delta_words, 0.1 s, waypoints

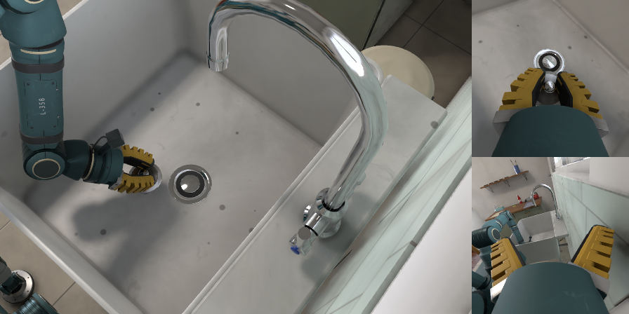R -320 318 -308, 65 7 76, 75 11 -66, 87. L -153 891 372, 80 59 9, 11 0 -99, 18. Camera 975, 2 91 42, 100 -3 0

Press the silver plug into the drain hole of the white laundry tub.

R right 1 L right 30 down 8 away 3 tipaway 0 close 6
